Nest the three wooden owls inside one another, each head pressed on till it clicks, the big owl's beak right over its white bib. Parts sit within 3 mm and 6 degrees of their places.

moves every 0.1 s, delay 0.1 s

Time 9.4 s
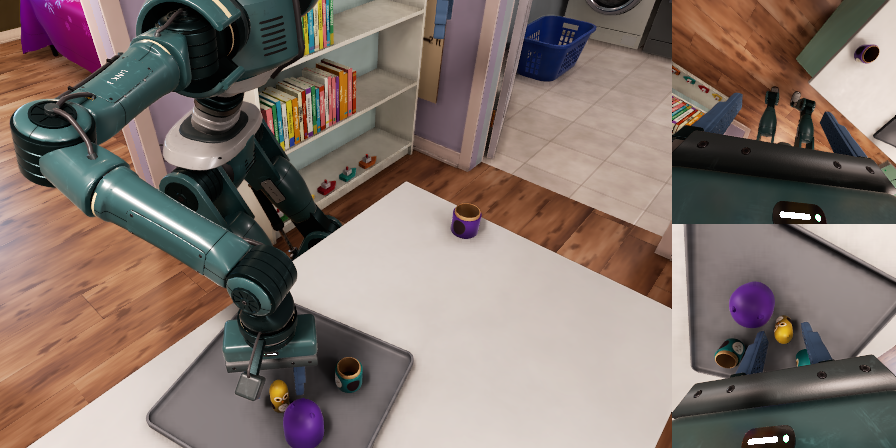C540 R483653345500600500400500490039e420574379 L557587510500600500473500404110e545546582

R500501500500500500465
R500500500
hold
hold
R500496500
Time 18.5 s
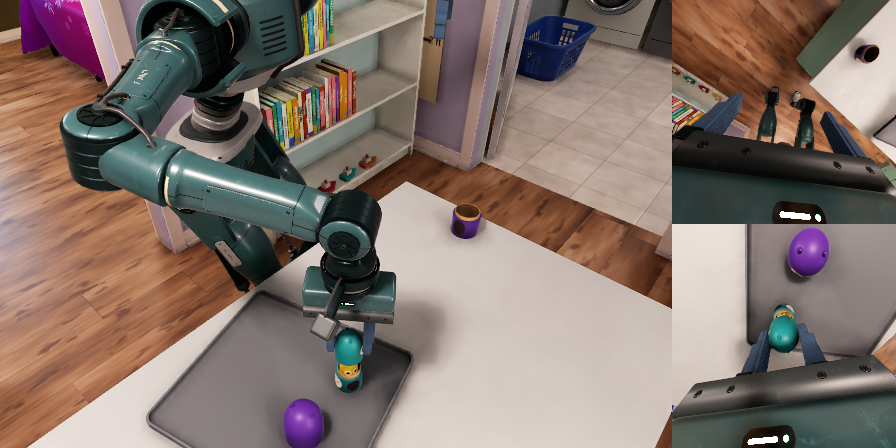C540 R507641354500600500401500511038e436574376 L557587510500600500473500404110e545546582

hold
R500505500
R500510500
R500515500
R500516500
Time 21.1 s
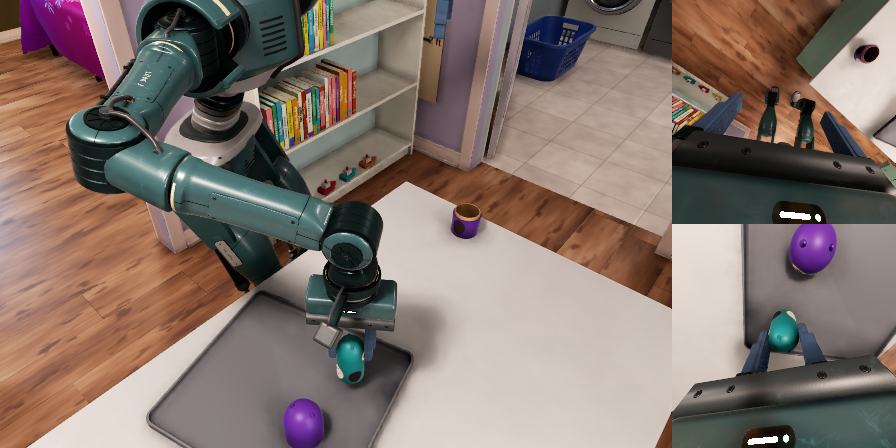C540 R508645356500600500401500511038e437575376 L557587510500600500473500404110e545546582

R522486532500501500500
R527488539e520495500 Le500500499
R529491543500501500500e525494500
R530493543500501500500
R530494543
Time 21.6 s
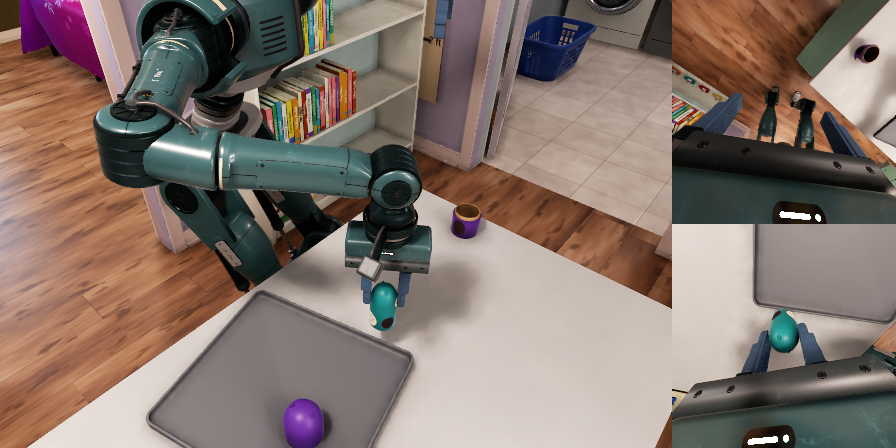C540 R524638378500600500401500513038e449573376 L557587510500600500473500404110e545546582

R530494544501501500500
R530493544
R530494543500501500500
R530494543e538494512
R530494543500501500500
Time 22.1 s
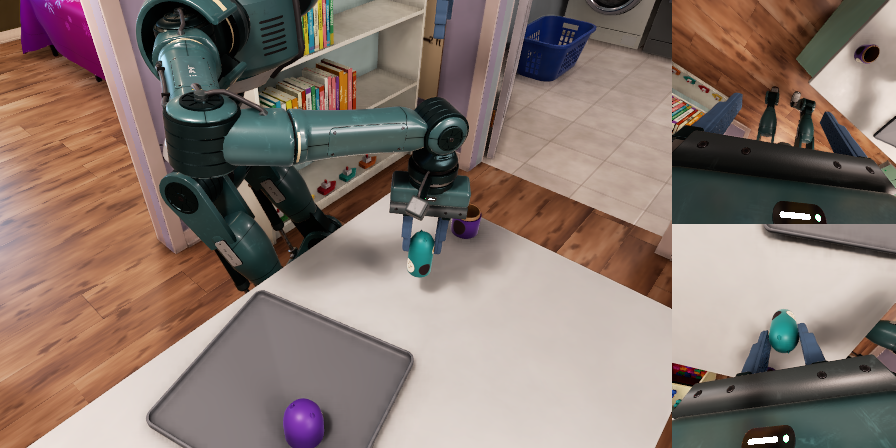C540 R540634403500600500401500514038e469571381 L557587510500600500473500404110e545546582

R530493543
R530493543500501499500
R530494543
R530495543500501500500
R528496540500501500500
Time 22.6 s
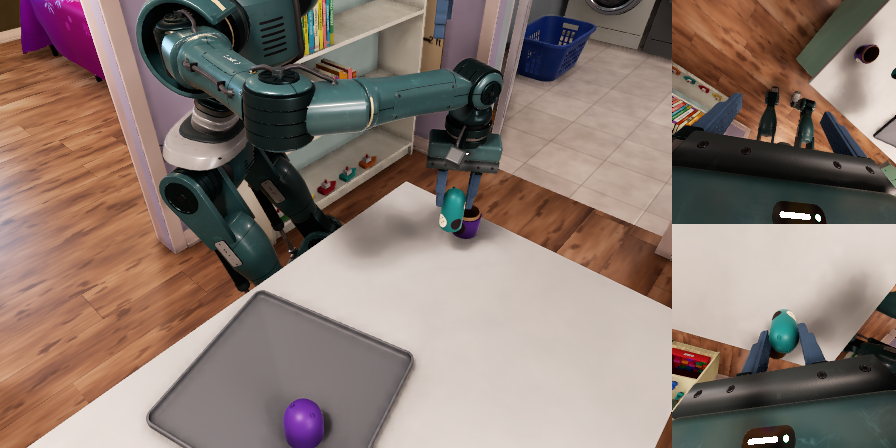C540 R557631427500600500401500517038e490570392 L557587510500600500473500404110e545546582

R525498536
R519502529
R514506522500501499500
R509507513
R505507506
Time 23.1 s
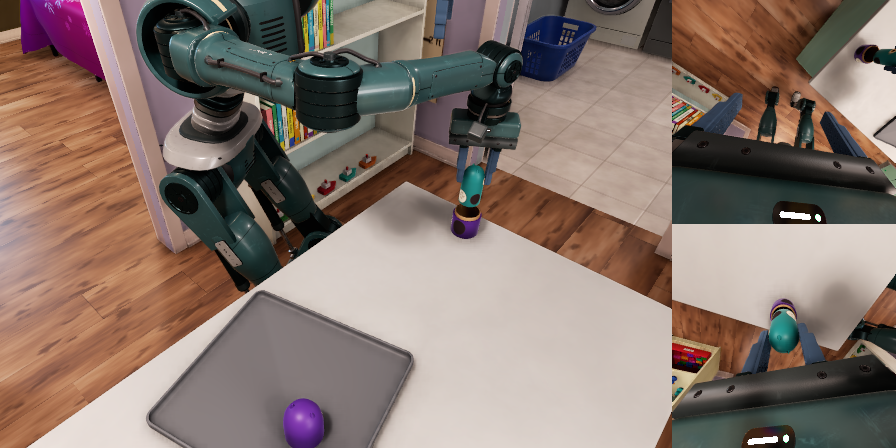C540 R566632441500600500402500518038e501571403 L557587510500600500473500404110e545546582

hold
hold
hold
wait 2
R499505500
R498510500
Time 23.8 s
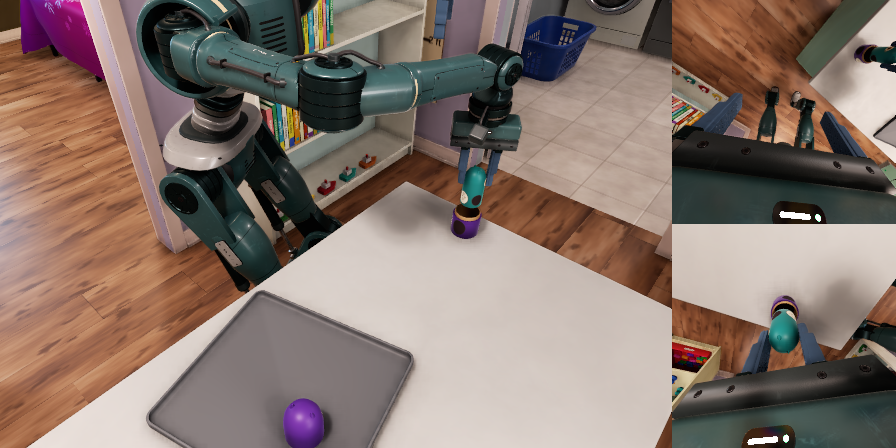C540 R567633442501600500402501518038e502572404 L557587510500600500473500404110e545546582

R499515500
R500519499e501505501
R500521500
R500520501
R500518500
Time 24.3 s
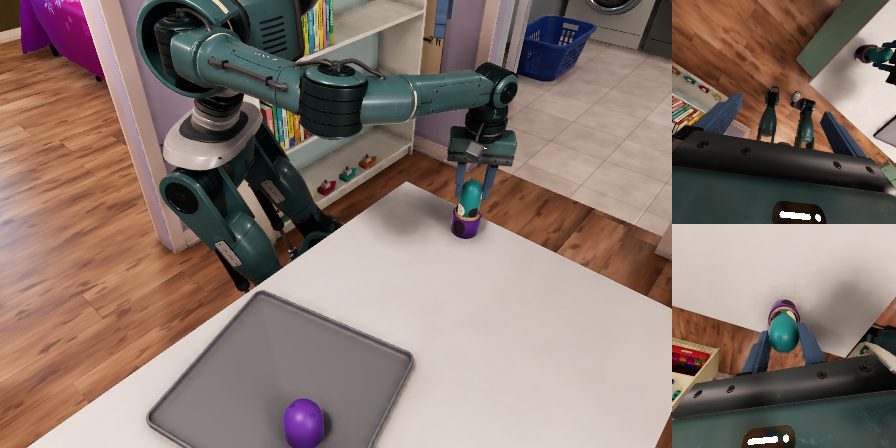C540 R566643442500600500402500518038e502576404 L557587510500600500473500404110e545546582

R500515500
R500511500
R500507500500500500514
hold
hold
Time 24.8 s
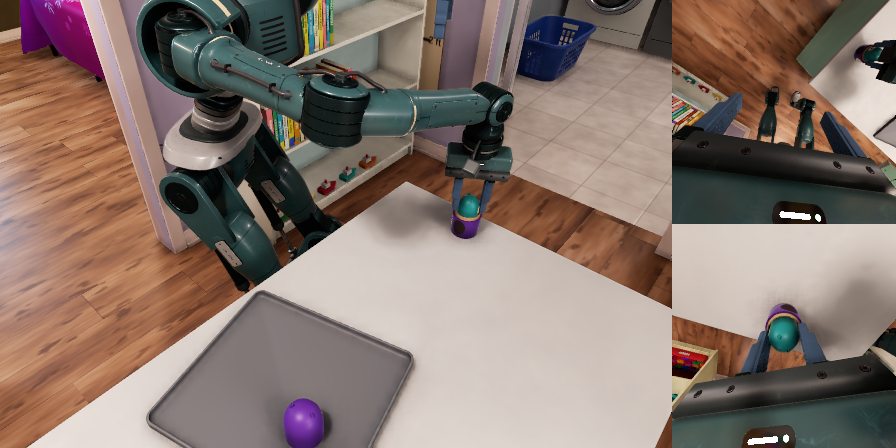C540 R567650442500600500402500518049e502579405 L557587510500600500473500404110e545546582

hold
hold
hold
R500495500
R500489499500500500524
R499481498
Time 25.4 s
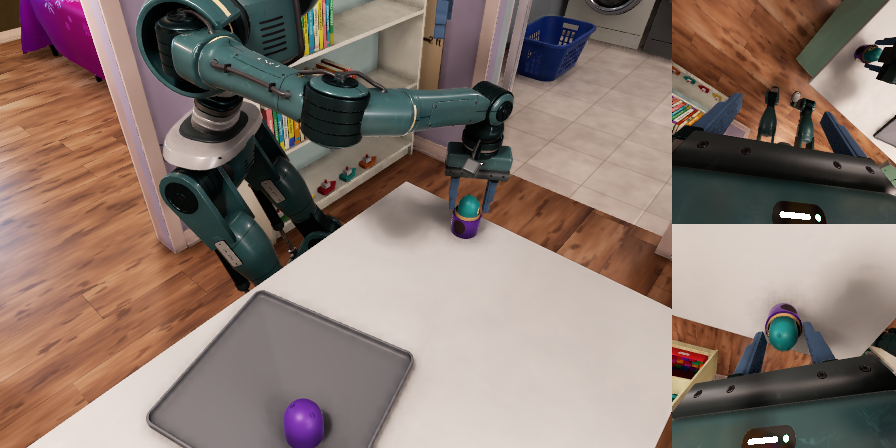C540 R566647442500600500402500518057e502577404 L557587510500600500473500404110e545546582

R495474494
R486476481500501500500
R477484467
R472492460
R470497458
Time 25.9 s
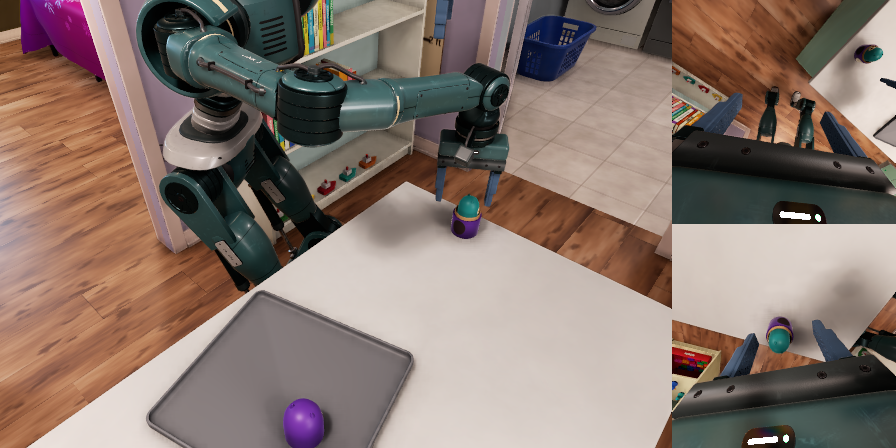C540 R557637429501600500402501519076e491572393 L557587510500600500473500404110e545546582

R470500458500501501500
R470501458
R470501458500501500500
R470501458500501500500e460497483
R470501458
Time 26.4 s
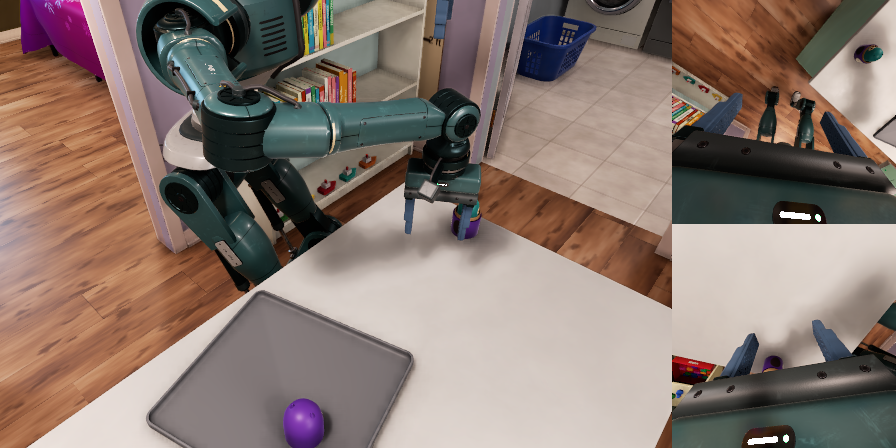C540 R541637405501600500402501520076e469572381 L557587510500600500473500404110e545546582

R470501458500501501500
R470501458
R471501458
R470500458500501500500
R470500458
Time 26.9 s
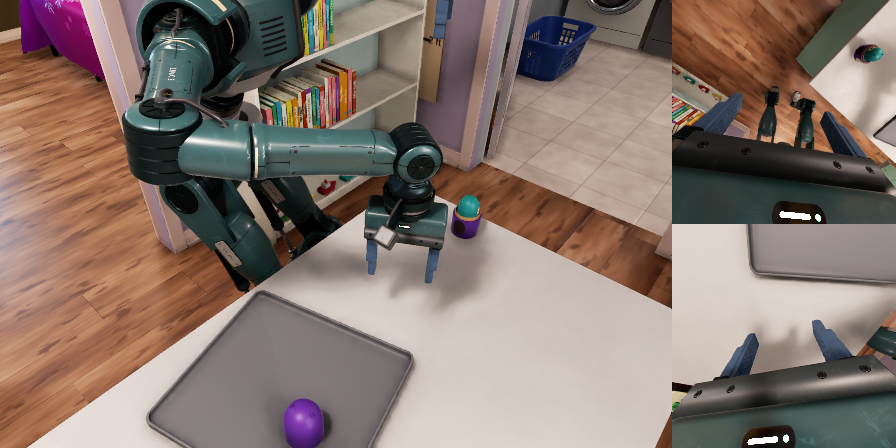C540 R524638382500600500402500522076e449573376 L557587510500600500473500404110e545546582

R470501458
R471501458500501500500
R470501458
R470501458
R470501458499501501500
